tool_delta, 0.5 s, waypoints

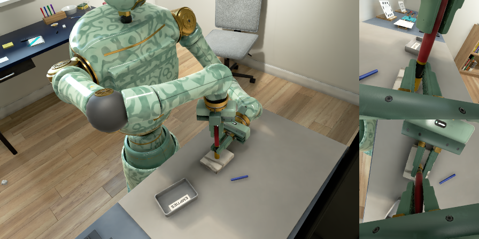R 53 591 554, 0 100 0, 98 0 -19, 14. L 52 666 553, -67 16 -72, -73 0 68, 13. Base. Camera 741, -8 68 73, 99 11 0

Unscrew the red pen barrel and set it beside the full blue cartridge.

R500500500500500387495 L499499500500500500495 B500500500
